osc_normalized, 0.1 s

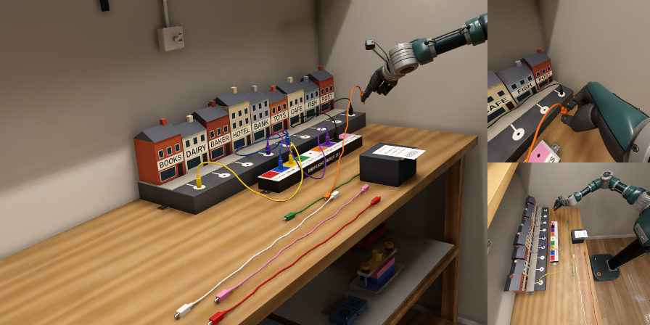R 685 -427 148, 60 12 -79, 32 -94 10, 0, tips 15 37 125, 16 57 127, 7 45 62, -10 43 56, -22 42 51. Base. Camera -160 1148 550, 62 -71 -32, -77 -64 -8

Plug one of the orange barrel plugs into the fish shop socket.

[0.108, -0.024, -0.077, 0.046, -0.040, -0.037, 1.00, 0.000, 0.000, 0.000, 0.000, 0.000, 0.000, 0.000, 0.000, 0.000, 0.000, 0.000, 0.000, 0.000, 0.000, 0.000, 0.000, 0.000, 0.000]
